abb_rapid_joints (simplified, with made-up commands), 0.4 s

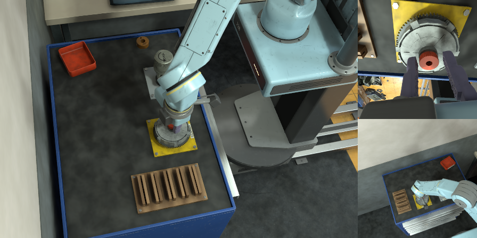R joints -34 42 5 99 -17 45 12, 485 322 66, 0 1 -100, 30 -95 -1, 33. Torso joints 541. Camera 653 800 935, -18 -49 -85, -97 23 7
MoveAbsJ [-33.6,41.6,5.0,99.5,-16.5,45.0,11.9], v10, fine, tool0;
g_MoveTo 33.5;
Set_torso [540.7];

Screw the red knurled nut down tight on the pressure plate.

MoveAbsJ [-24.3,41.4,18.2,102.8,-30.4,44.4,-28.5], v150, fine, tool0;
